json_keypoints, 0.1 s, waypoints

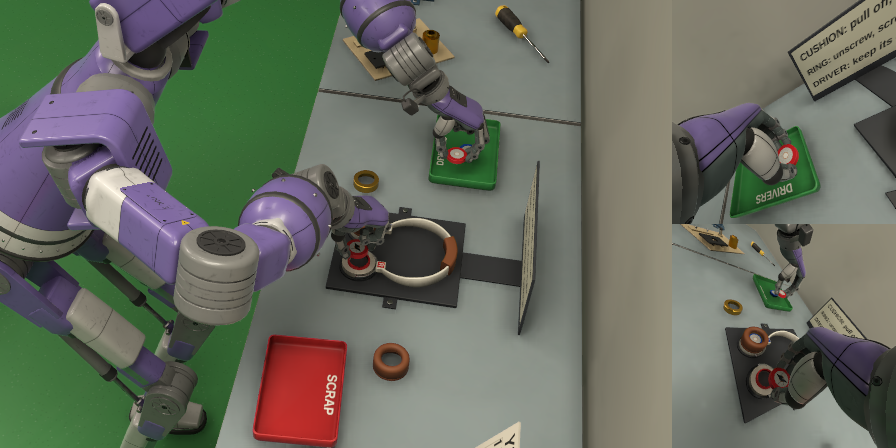R 445 -44 81, 0 0 -100, 71 70 0, 29, tips 15 25 124, 24 69 126, 6 69 125, -10 41 59. L 588 232 66, 0 0 -100, -99 -15 0, 29, tips 15 -24 124, 23 -68 125, 6 -68 125, -10 -40 61. Base. Camera 556 -1113 1274, -9 68 -73, 99 17 3
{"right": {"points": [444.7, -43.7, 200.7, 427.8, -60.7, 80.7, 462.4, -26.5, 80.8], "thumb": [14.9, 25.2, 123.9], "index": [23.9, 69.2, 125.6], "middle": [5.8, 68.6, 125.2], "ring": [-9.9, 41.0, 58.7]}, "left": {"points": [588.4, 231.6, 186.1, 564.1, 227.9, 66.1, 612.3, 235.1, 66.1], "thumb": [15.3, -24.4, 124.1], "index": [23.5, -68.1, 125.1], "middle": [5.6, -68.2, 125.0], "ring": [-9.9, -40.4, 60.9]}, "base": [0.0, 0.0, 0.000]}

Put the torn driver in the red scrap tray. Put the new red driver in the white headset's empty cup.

{"right": {"points": [444.0, -74.2, 208.7, 431.8, -86.0, 88.7, 455.4, -62.4, 88.7], "thumb": [16.4, 39.9, 119.9], "index": [22.8, 60.0, 123.1], "middle": [5.8, 61.4, 122.4], "ring": [-9.9, 40.9, 58.7]}, "left": {"points": [574.8, 211.5, 199.9, 557.6, 210.7, 80.0, 591.1, 212.5, 79.9], "thumb": [17.4, -46.2, 118.0], "index": [22.4, -56.2, 122.5], "middle": [5.4, -56.9, 121.4], "ring": [-9.9, -40.4, 58.9]}, "base": [-0.2, 0.0, -0.001]}
